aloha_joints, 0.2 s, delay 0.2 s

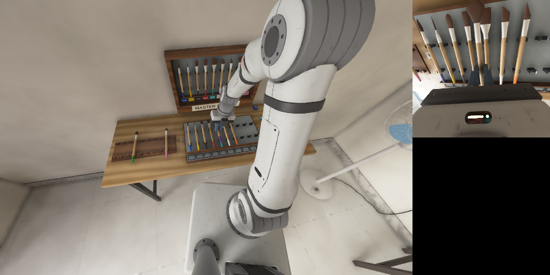R joints -14 18 127 15 35 -13, 444 127 69, -4 15 -99, 24 -96 -15, 9. Torso joints 448. Base. Camera -6 156 655, 55 4 -83, 8 -100 0
[-0.236, 0.323, 2.218, 0.263, 0.619, -0.223, 0.09, 0.448, 0.000, 0.000, 0.000]

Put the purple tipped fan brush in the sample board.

[0.021, 0.377, 2.164, 0.284, 0.671, -0.493, 0.00, 0.448, 0.000, 0.000, 0.000]
